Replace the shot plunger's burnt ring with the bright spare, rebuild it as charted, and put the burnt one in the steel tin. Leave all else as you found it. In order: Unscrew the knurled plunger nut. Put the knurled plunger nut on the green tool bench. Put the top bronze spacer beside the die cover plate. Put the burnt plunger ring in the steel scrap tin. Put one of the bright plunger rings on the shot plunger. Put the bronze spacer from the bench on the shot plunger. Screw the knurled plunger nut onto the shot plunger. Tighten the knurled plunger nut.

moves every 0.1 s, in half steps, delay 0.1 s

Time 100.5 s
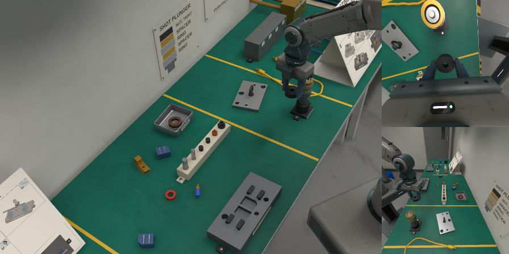C546 R563739516500600500585500447045e615639458

R538486550500402500500
R538486548500402500500
R538486548500404500500
R535488546500408502500
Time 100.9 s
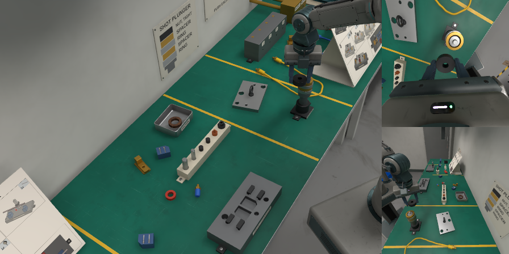C546 R570737525500600500600500506045e622642464

R529498539500422502500
R523508530500442500500e538524532
R514518515502466500500e532522531
R507522507502486500500e523518522
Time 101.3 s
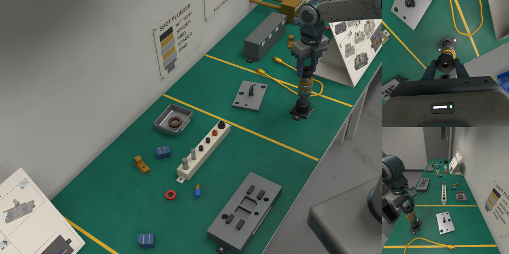C546 R576738533500600500584500555045e630647470

R500520500500496500500e512512517
R498514498e510512513
R500508500e511510511
R500506500e511508509
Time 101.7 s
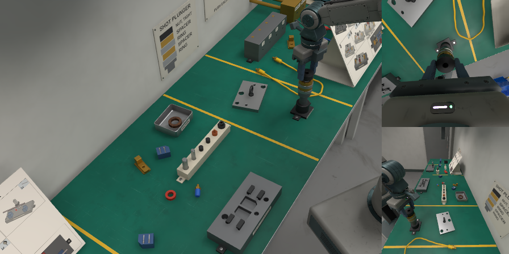C546 R576741533500600500583500556045e632650473

hold
hold
hold
R500502500500522500500
